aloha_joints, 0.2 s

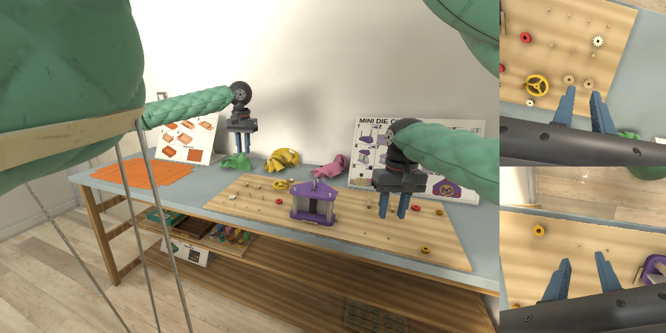R joints -2 51 -14 108 48 -89 4, 569 -487 96, 0 1 -100, -33 95 1, 36. L joints 44 24 -62 99 49 -100 59, 708 14 190, 0 0 -100, 3 100 0, 23. Torso joints 944. Base. Camera -77 -389 458, 84 41 -36, 42 -91 -5
[0.764, 0.425, -1.076, 1.736, 0.863, -1.740, 1.024, 0.21, -0.039, 0.887, -0.250, 1.892, 0.837, -1.547, 0.073, 0.32, 0.944, 0.000, 0.000, 0.000]

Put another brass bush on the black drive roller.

[0.764, 0.425, -1.076, 1.735, 0.863, -1.740, 1.023, 0.21, -0.097, 0.892, -0.185, 1.853, 0.834, -1.517, 0.169, 0.32, 0.945, 0.000, 0.000, 0.000]
